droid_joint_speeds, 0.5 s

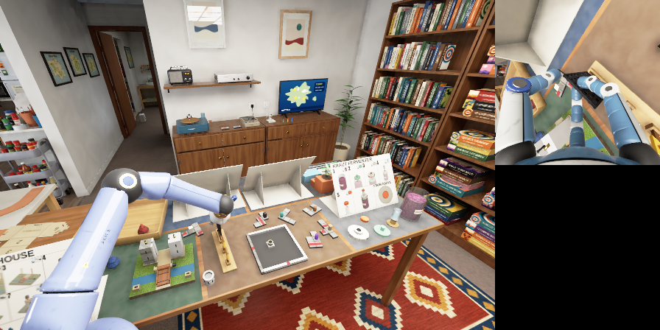R joints 18 58 -47 93 97 61 64, 542 -357 131, 63 4 -78, -77 -8 -63, 21, tips 0 -37 147, 8 4 147, -8 4 147. Torso joints 580. Base. Camera -205 -280 801, 84 -26 -47, -30 -95 -2

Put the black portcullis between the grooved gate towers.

[0.08, -0.15, -0.20, -0.59, -0.66, 0.62, 0.19, 0.96, 0.000, 0.000, 0.000, 0.000, 0.000, 0.000, 0.000, 0.000, 0.000, 0.000, 0.000, 0.000, 0.000]
